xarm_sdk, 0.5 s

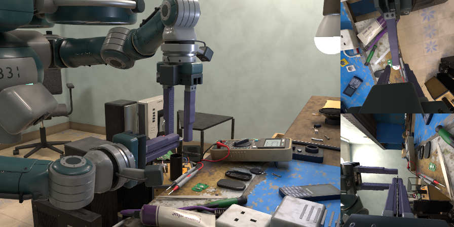R 453 98 107, 14 99 0, -5 1 -100, 2. L 455 120 118, -1 0 -100, -99 14 1, 34. Camera 731 -412 290, -47 85 -22, 87 48 0
right.set_servo_cartesian([453.2, 97.8, 107.3, -90.1, 3.0, -7.8])
right.set_gripper_position(21)
left.set_servo_cartesian([455.1, 119.7, 118.3, 179.6, -0.2, -98.3])
left.set_gripper_position(359)

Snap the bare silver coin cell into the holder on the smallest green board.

right.set_servo_cartesian([452.9, 98.1, 107.1, -90.1, 3.0, -7.8])
right.set_gripper_position(5)
left.set_servo_cartesian([457.1, 119.5, 117.2, 179.6, -0.2, -98.3])
left.set_gripper_position(136)
